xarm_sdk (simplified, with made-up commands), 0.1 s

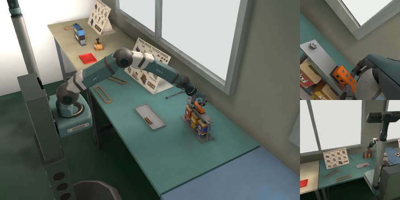R 746 -224 1002, -2 -16 -99, 99 -12 0, 8, tips 17 30 107, 18 63 108, 7 45 63. Base. Camera -128 -1201 1994, 39 71 -59, 87 -49 -1
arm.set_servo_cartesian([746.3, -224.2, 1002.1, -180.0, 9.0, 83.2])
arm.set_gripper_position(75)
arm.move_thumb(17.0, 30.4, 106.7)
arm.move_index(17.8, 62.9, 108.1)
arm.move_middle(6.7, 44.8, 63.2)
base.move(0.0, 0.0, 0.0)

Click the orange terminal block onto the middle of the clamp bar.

arm.set_servo_cartesian([745.8, -225.1, 1006.3, -180.0, 9.0, 83.2])
arm.set_gripper_position(0)
arm.move_thumb(20.4, 53.4, 93.4)
arm.move_index(22.2, 41.5, 94.4)
arm.move_middle(6.6, 45.5, 63.6)
base.move(-0.1, 0.0, 0.0)
